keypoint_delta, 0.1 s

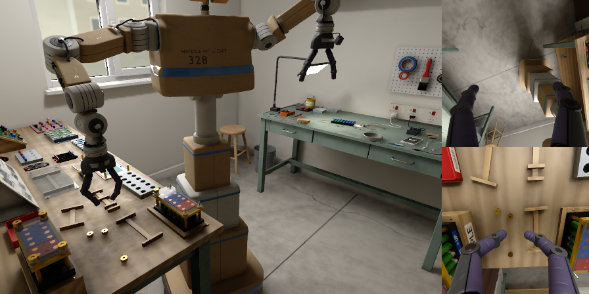R -349 448 718, 0 100 0, 78 0 63, 30, tips 0 -23 146, 0 23 146. L 354 128 1029, 0 100 0, -91 0 -41, 126, tips 0 75 146, 0 -74 147. Base. Camera 1371, 0 36 93, 100 0 0

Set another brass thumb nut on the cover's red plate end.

R490518491506499492491500507t500500500i500500500 L500500500 B500500500
